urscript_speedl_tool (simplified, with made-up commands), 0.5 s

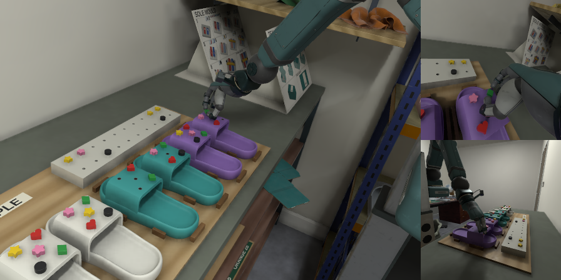R 61 446 918, -31 95 -6, -26 -2 96, 15, tips 17 26 106, 18 67 108, 7 44 72. Base. Camera 518, 8 50 86, 99 -16 0

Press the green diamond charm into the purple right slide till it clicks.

speedl(in_tool([0.012, -0.039, -0.026, 0.16, -0.03, 0.06]), a=5)
rq_move(218)
set_thumb([0.000, 0.000, 0.000])
set_index([0.000, 0.000, 0.000])
set_middle([0.000, 0.000, 0.000])
set_base([0.000, 0.000, 0.000])
